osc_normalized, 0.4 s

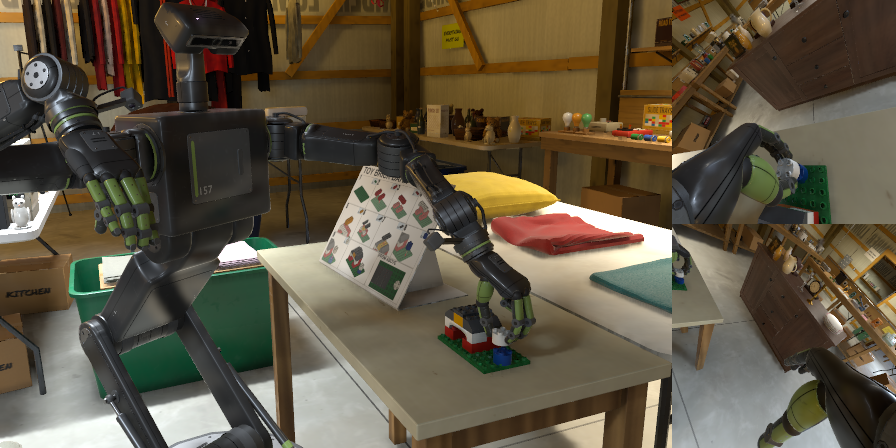R 377 -400 309, 0 0 -100, 100 0 0, 96, tips 15 -12 123, 21 106 124, 4 106 125, -13 107 122, -28 104 102. L 685 109 62, 0 -1 -100, -100 2 0, 24, tips 15 -27 124, 24 -65 125, 6 -66 125, -10 -43 55, -22 -42 51. Base. Camera 1096 -813 496, -63 74 -23, 77 64 -3

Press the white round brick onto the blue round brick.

[0.000, 0.000, 0.000, 0.000, 0.000, 0.000, -1.00, 0.000, 0.000, 0.000, 0.000, 0.000, 0.000, 0.000, 0.000, 0.000, 0.000, 0.000, 0.000, 0.000, 0.000, 0.000, 0.011, 0.008, -0.053, 0.000, 0.000, 0.000, 0.82, 0.000, 0.000, 0.000, 0.000, 0.000, 0.000, 0.000, 0.000, 0.000, 0.000, 0.000, 0.000, 0.000, 0.000, 0.000, 0.000, 0.000, 0.000]
